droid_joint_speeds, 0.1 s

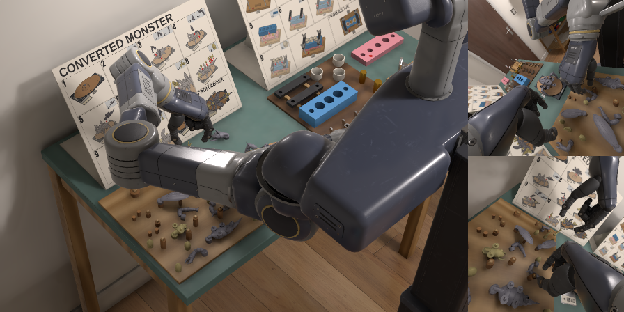R joints -10 31 -65 87 -9 -97 83, 405 77 49, 0 0 -100, 98 -21 0, 6, tips 15 31 124, 15 62 126, 6 44 74, -10 41 66, -21 39 60. L joints 17 80 -97 47 125 -80 -97, 532 59 126, 0 0 -100, 50 87 0, 27, tips 15 -17 125, 15 -76 125, 7 -43 74, -10 -40 66, -22 -39 60. Torso joints 649. Base. Camera -402 787 1345, 50 -46 -73, -66 -75 1

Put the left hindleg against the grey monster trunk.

[0.11, -0.12, -0.08, -0.06, -0.07, 0.20, -0.05, 0.93, 0.000, 0.000, 0.000, 0.000, 0.000, 0.000, 0.000, 0.000, 0.000, 0.000, 0.000, 0.000, 0.000, 0.000, 0.000, 0.00, 0.00, 0.00, 0.00, 0.00, 0.00, 0.00, 0.72, 0.000, 0.000, 0.000, 0.000, 0.000, 0.000, 0.000, 0.000, 0.000, 0.000, 0.000, 0.000, 0.000, 0.000, 0.000, 0.000, 0.000, 0.000, 0.00]
